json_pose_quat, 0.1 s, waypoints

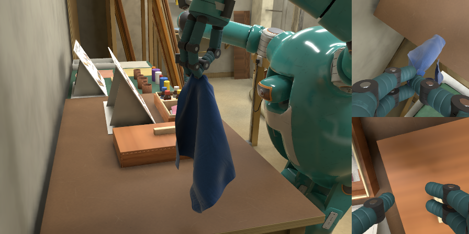R 412 -110 180, 0 -1 -100, 9 100 -1, 35, tips 0 -27 145, 12 25 146, -12 26 146. L 517 386 368, 27 6 -96, -81 -53 -26, 0, tips 0 8 145, 12 -2 147, -12 -2 145. Base. Camera 675 993 502, -18 -92 -34, -98 19 0
{"right": {"position": [0.412, -0.110, 0.180], "rotation": [0.000, 0.044, 0.999, -0.005], "gripper": 0.035, "thumb": [0.000, -0.027, 0.145], "index": [0.012, 0.025, 0.146], "middle": [-0.012, 0.026, 0.146]}, "left": {"position": [0.517, 0.386, 0.368], "rotation": [0.094, -0.869, 0.475, -0.105], "gripper": 0.000, "thumb": [0.000, 0.008, 0.145], "index": [0.012, -0.002, 0.147], "middle": [-0.012, -0.002, 0.145]}, "base": [0.000, 0.000, 0.000]}

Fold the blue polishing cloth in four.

{"right": {"thumb": [0.000, -0.027, 0.146], "index": [0.012, 0.026, 0.146]}, "left": {"position": [0.518, 0.386, 0.367], "rotation": [0.093, -0.869, 0.475, -0.103], "thumb": [0.000, -0.018, 0.130], "index": [0.012, 0.019, 0.136], "middle": [-0.012, 0.015, 0.136]}, "base": [0.000, 0.001, 0.001]}
